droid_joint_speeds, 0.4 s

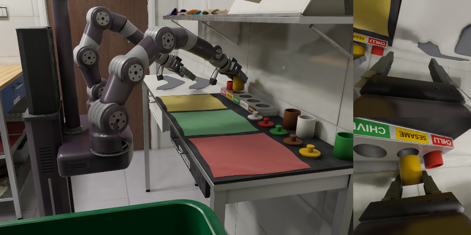R joints -25 29 15 66 -2 14 1, 664 86 946, 75 34 -56, -41 91 -1, 51. L joints 13 -19 31 116 -11 -3 11, 483 282 934, 80 17 -58, -21 98 0, 94. Torso joints 482. Base. Camera 1 -1149 1208, 27 91 -31, 96 -29 0

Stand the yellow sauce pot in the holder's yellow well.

[0.00, 0.00, 0.02, 0.02, 0.01, -0.05, -0.01, 0.52, 0.00, 0.00, 0.00, 0.00, 0.00, 0.00, 0.00, 0.00, 0.000, 0.000, 0.000, 0.000]
